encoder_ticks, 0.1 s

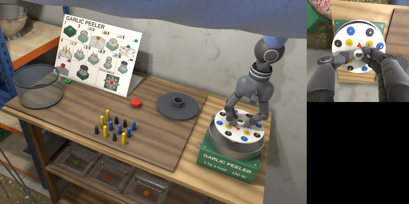R joints 89 53 -111 86 -68 1 11, 799 -482 184, 0 0 -100, -39 92 0, 22, tips 0 -23 176, 15 21 178, -15 22 178. Torso joints 916. Camera 114 -702 752, 57 53 -63, 72 -69 7
3064,2646,785,3023,1271,2056,2170,22,0,-23,176,15,21,178,-15,22,178,916

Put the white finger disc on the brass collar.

3064,2645,783,3020,1273,2058,2157,7,0,-12,173,15,14,176,-15,14,176,916
